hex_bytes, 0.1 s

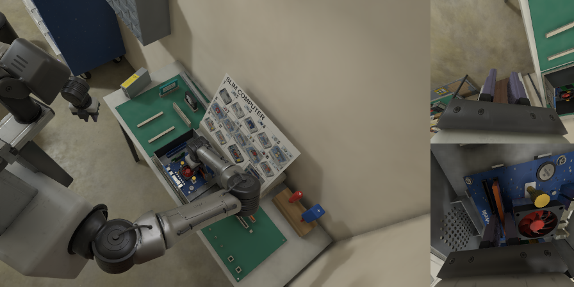R 15 1207 484, 0 100 -1, -80 0 -60, 13. L -419 1052 617, 1 100 0, 100 -1 3, 24. Base. Camera 1254, 7 90 44, 100 -8 0

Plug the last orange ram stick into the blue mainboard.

7FF801755800800800DD8800800800800800800BD6800800800
